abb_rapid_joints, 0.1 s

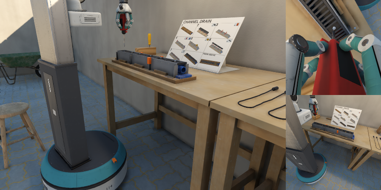R joints 5 2 139 0 41 -83, 389 -35 1105, -2 1 -100, 22 98 0, 38, tips 0 -25 145, 27 -9 146, 17 23 147, -17 21 145, -27 -8 146. Torso joints 823. Base. Camera -493 -1157 1100, 65 68 -34, 72 -69 -1
MoveAbsJ [5.4,1.6,138.7,0.0,40.8,-82.8], vmax, fine, tool0;
g_MoveTo 37.9;
Set_thumb [0.0,-25.5,145.4];
Set_index [27.4,-9.0,145.9];
Set_middle [17.2,23.0,146.6];
Set_ring [-16.8,20.6,145.1];
Set_little [-26.7,-8.0,145.6];
Set_torso [822.9];
Set_base [0.0,0.0,0.0];

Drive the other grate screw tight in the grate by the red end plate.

MoveAbsJ [10.0,-1.7,138.1,-0.3,45.1,-82.6], vmax, fine, tool0;
g_MoveTo 22.9;
Set_thumb [1.0,-4.1,133.7];
Set_index [-3.5,-0.9,126.6];
Set_middle [-3.0,-3.9,126.4];
Set_ring [8.1,12.5,133.1];
Set_little [1.3,-10.0,131.6];
Set_base [0.2,-0.2,0.0];
